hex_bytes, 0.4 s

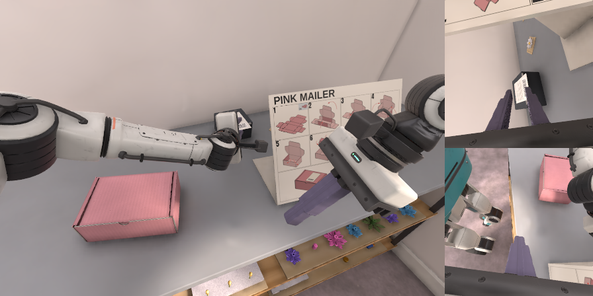R 130 338 201, -50 86 -5, -11 0 99, 0. L 51 375 546, 23 37 90, 13 91 -40, 30. Base. Camera 498, 0 65 76, 100 0 0

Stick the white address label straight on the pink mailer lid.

800800800800800800FFF7E38EB9169528058BCC39800800800
